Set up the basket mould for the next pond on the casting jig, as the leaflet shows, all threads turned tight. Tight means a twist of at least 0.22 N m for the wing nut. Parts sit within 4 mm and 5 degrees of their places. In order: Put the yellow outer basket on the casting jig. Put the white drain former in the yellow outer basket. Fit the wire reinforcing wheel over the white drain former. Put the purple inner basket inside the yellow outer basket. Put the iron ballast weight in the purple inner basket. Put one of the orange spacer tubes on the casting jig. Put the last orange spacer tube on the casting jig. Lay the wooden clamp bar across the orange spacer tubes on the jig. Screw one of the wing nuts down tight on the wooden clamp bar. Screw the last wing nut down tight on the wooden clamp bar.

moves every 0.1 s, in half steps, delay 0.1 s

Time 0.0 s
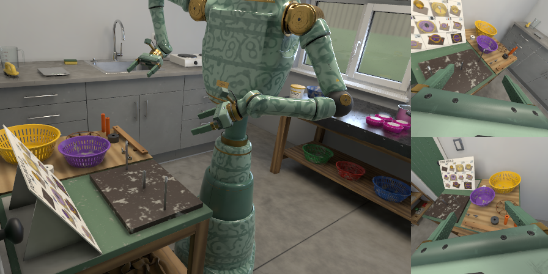C523 R429585621455545423413499550110e441489673 L502599508414548520515487598110e621568506

hold
R500498498
R501496492498496502500
R503492482495490506500
R504486470491482513500
R505478457487476517500
R510472449486470521500
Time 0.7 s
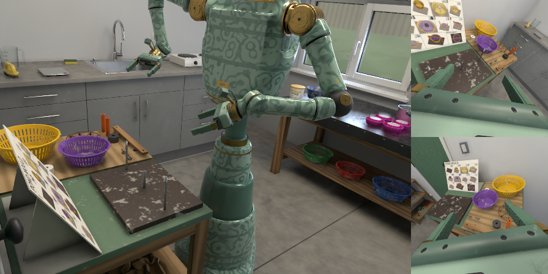C523 R429583617459541418410496544110e441490673 L502599508414548520515487598110e621568506

R513468443482464526500
R519462438480458532500
R527458436477454538500
R533456437475450544500
R539458441476446550500e500532506
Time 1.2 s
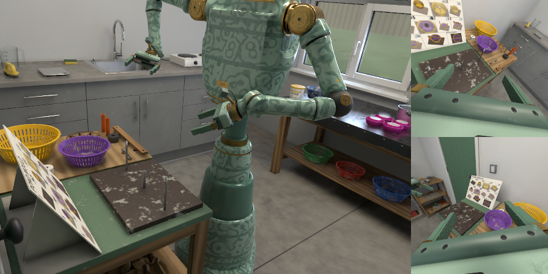C523 R433574602482518403404477513110e441495674 L502599508414548520515487598110e621568506

R544462448476444556500e500530506
R547470458475442560500e496534500
R545480466475440564500e494538496
R540494475478442570500
R531506483478442576500
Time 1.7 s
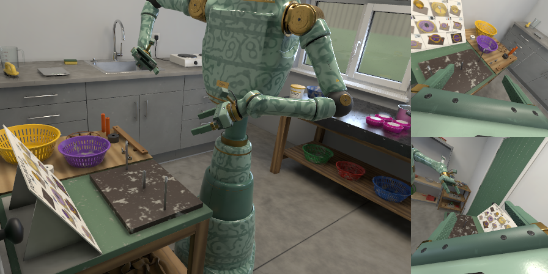C523 R445566589530499405431431479110e440503675 L502599508414548520515487598110e621569506

R519520488480444578500
R503532492482446580500
R483542493485450583500
R461548493487454585500
R441548489491460585500
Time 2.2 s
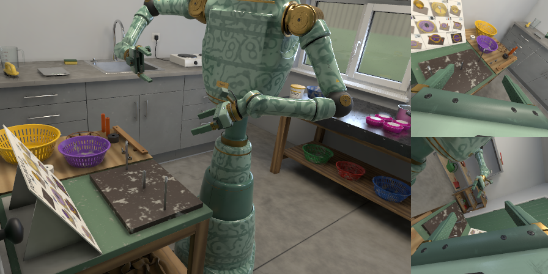C523 R447571585567520429506403478110e437512671 L502599508414548520515487598110e621569506

R423544486495464583500
R405538486496468581500
R392528483498472578500e484512471
R386516481500478574500e484508471
R382504481502482570500
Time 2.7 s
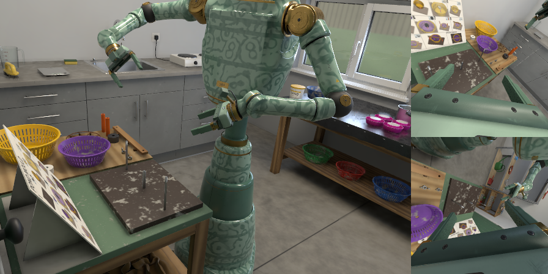C523 R429581582559560446570428496110e434519665 L502599508414548520515487598110e621569506

R384496485503486564500
R387486487505490560500
R397480488504494554500
R409474491504496548500
R421474494505496540500e495506486
